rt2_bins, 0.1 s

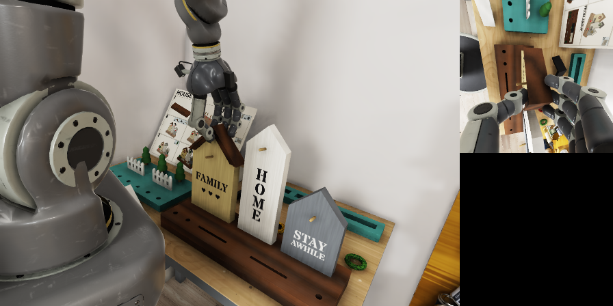R 444 226 275, 23 5 -97, 95 21 24, 29, tips 0 -24 175, 30 23 177, 0 29 179, -30 23 177. Base. Camera 41 -315 492, 60 71 -38, 78 -62 8

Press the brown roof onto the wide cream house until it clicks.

0 128 128 128 128 128 128 204 128 125 128 128 130 128 128 130 128 128 130 128 128 128 128
